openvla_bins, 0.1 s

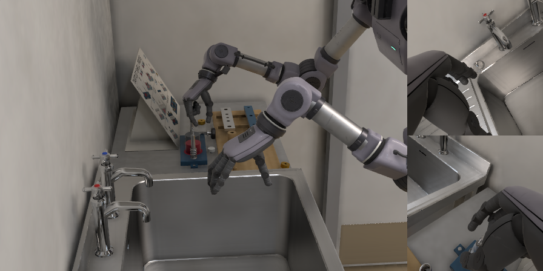R -8 -48 2036, 20 97 11, -90 23 -37, 19, tips 15 23 124, 22 70 126, 5 43 74, -11 40 65, -27 38 59. L 80 101 1340, 3 92 40, 100 -4 3, 96, tips 15 12 123, 26 -105 124, 5 -106 125, -16 -106 122, -40 -102 103. Base. Camera 923, -3 -92 -40

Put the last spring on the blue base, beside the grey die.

142 137 128 128 131 129 50 128 128 128 128 128 128 128 128 129 128 128 128 128 128 128 128 128 128 128 128 128 255 128 128 128 128 128 128 128 128 128 128 128 128 128 128 128 128 128 128
